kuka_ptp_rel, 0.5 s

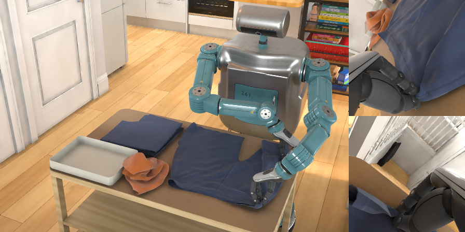R joints 86 -7 -91 91 64 -55 16, 364 208 816, 0 0 -100, 9 100 0, 0, tips 14 33 124, 21 46 124, 4 47 126. L joints 87 17 -55 31 93 -76 -90, 693 185 830, 21 0 -98, 0 100 0, 0, tips 16 -37 126, 23 -51 126, 5 -50 127. Torso joints 204. Base. Camera 1942 439 1829, -80 -38 -47, -43 91 0

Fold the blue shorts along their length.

R: PTP_REL {A1 3.67, A2 -0.06, A3 3.86, A4 1.95, A5 3.45, A6 -3.83, A7 0.57}
R: GRIP(0.1)
L: PTP_REL {A1 -0.23, A2 1.92, A3 -0.05, A4 6.12, A5 -0.74, A6 -0.18, A7 4.27}
